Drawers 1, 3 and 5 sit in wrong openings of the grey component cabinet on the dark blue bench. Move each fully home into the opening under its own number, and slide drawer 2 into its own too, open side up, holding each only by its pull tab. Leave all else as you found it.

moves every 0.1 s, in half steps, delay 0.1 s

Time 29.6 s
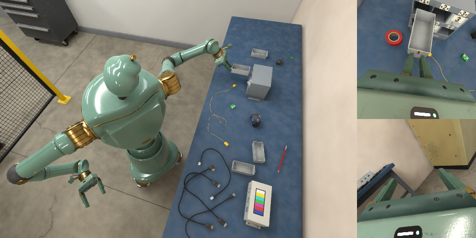C559 R375760282556506418422536449110e314696303 L578730482564573478468500405017e474711481

L511500499
hold
hold
hold
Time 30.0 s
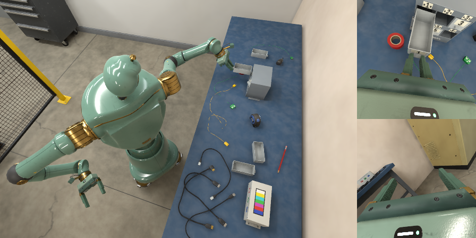C559 R375760282556506418422537450110e314696303 L580730483565573479468501405017e477711481

L505500497
L509500497498498499500
L509500497
L509500497
L512500495
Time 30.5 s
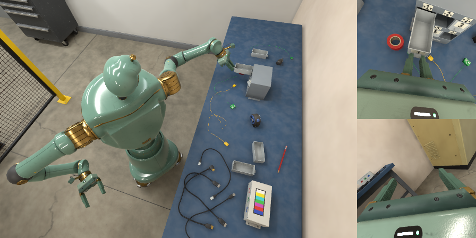C559 R375760282556506418422536450110e314696303 L582730482565573479469500405017e478711481

L512500495
L507498498
hold
hold
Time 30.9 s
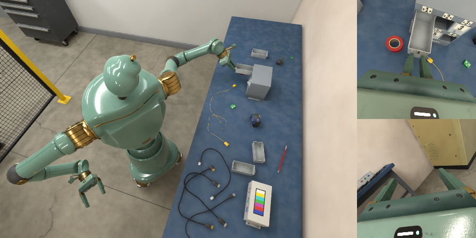C559 R375760282556506418422536450110e314696303 L584730481565573479469500405017e480711481

L500500500
L504500499
L516500495
L533500489
L549500484
